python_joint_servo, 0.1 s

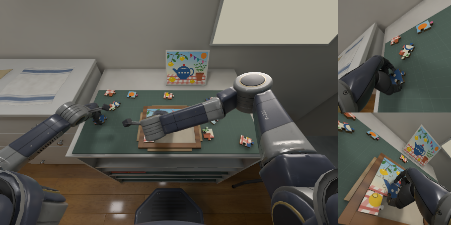R joints 1 80 -108 97 40 -88 113, 430 48 44, 3 -1 -100, 99 -12 3, 32, tips 15 14 124, 15 79 125, 6 43 69, -10 41 61, -21 40 56. L joints 79 65 -103 102 32 -58 56, 491 357 24, 2 1 -100, -95 -32 -3, 26, tips 15 -18 125, 15 -75 125, 6 -44 69, -10 -41 61, -21 -40 55. Torso joints 615. Base. Head 0 54. Camera 107 2 607, 59 0 -81, 0 -100 0
right.servo_j([0.019, 1.388, -1.885, 1.701, 0.697, -1.530, 1.968])
right.gripper.move(0.032)
right.move_thumb(0.015, 0.014, 0.124)
right.move_index(0.015, 0.079, 0.125)
right.move_middle(0.006, 0.043, 0.069)
right.move_ring(-0.010, 0.041, 0.061)
right.move_little(-0.021, 0.040, 0.056)
left.servo_j([1.385, 1.135, -1.792, 1.776, 0.551, -1.020, 0.973])
left.gripper.move(0.026)
left.move_thumb(0.015, -0.018, 0.125)
left.move_index(0.015, -0.075, 0.125)
left.move_middle(0.006, -0.044, 0.069)
left.move_ring(-0.010, -0.041, 0.061)
left.move_little(-0.021, -0.040, 0.055)
torso.move(0.615)
base.move(0.000, 0.000, 0.000)
head.move(-0.002, 0.943)

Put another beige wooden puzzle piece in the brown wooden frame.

right.servo_j([0.021, 1.394, -1.877, 1.706, 0.703, -1.536, 1.964])
right.move_thumb(0.015, 0.015, 0.124)
right.move_middle(0.006, 0.043, 0.068)
left.gripper.move(0.012)
left.move_thumb(0.015, -0.023, 0.124)
left.move_index(0.015, -0.070, 0.125)
